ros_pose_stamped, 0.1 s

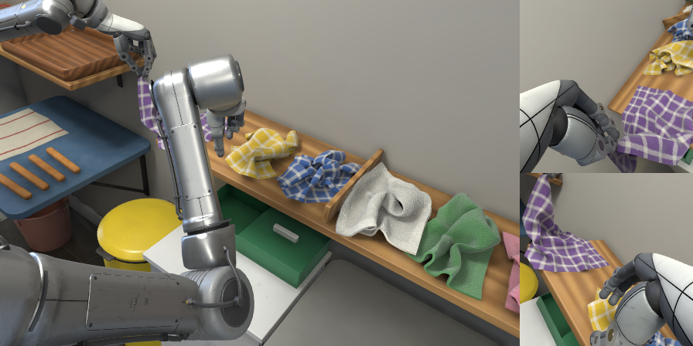R 641 -46 1171, 7 5 -100, 82 57 9, 45, tips 14 20 134, 25 81 135, 7 81 135, -11 43 71. L 657 262 1221, 13 -5 -99, -92 37 -14, 0, tips 18 -47 133, 26 -57 135, 6 -55 134, -11 -46 61. Base. Camera 137 -571 1637, 62 51 -60, 67 -74 7
right_pose: {position: {x: 0.6411, y: -0.0458, z: 1.1706}, orientation: {x: 0.463, y: 0.885, z: 0.039, w: 0.021}}
right_gripper: {position: 0.0446}
right_thumb: {thumb_x: 0.0136, thumb_y: 0.0204, thumb_z: 0.1338}
right_index: {index_x: 0.0254, index_y: 0.0812, index_z: 0.1351}
right_middle: {middle_x: 0.0068, middle_y: 0.0812, middle_z: 0.1349}
right_ring: {ring_x: -0.0108, ring_y: 0.0433, ring_z: 0.0709}
left_pose: {position: {x: 0.6567, y: 0.2622, z: 1.2214}, orientation: {x: -0.556, y: 0.828, z: -0.058, w: 0.042}}
left_gripper: {position: 0.0000}
left_thumb: {thumb_x: 0.0180, thumb_y: -0.0466, thumb_z: 0.1330}
left_index: {index_x: 0.0261, index_y: -0.0567, index_z: 0.1350}
left_middle: {middle_x: 0.0064, middle_y: -0.0551, middle_z: 0.1337}
left_ring: {ring_x: -0.0109, ring_y: -0.0463, ring_z: 0.0605}
base: {forward: 0.0000, left: 0.0000, turn_left: 0.000}

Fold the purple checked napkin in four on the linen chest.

right_pose: {position: {x: 0.6413, y: -0.0460, z: 1.1705}, orientation: {x: 0.463, y: 0.885, z: 0.039, w: 0.021}}
right_gripper: {position: 0.0445}
right_thumb: {thumb_x: 0.0135, thumb_y: 0.0212, thumb_z: 0.1344}
right_index: {index_x: 0.0254, index_y: 0.0813, index_z: 0.1351}
right_middle: {middle_x: 0.0067, middle_y: 0.0815, middle_z: 0.1348}
right_ring: {ring_x: -0.0109, ring_y: 0.0439, ring_z: 0.0703}
left_pose: {position: {x: 0.6545, y: 0.2613, z: 1.2214}, orientation: {x: -0.556, y: 0.828, z: -0.056, w: 0.037}}
left_thumb: {thumb_x: 0.0190, thumb_y: -0.0637, thumb_z: 0.1250}
left_index: {index_x: 0.0229, index_y: -0.0479, index_z: 0.1310}
left_middle: {middle_x: 0.0058, middle_y: -0.0482, middle_z: 0.1301}
left_ring: {ring_x: -0.0109, ring_y: -0.0458, ring_z: 0.0605}
base: {forward: 0.0001, left: 0.0002, turn_left: 0.000}
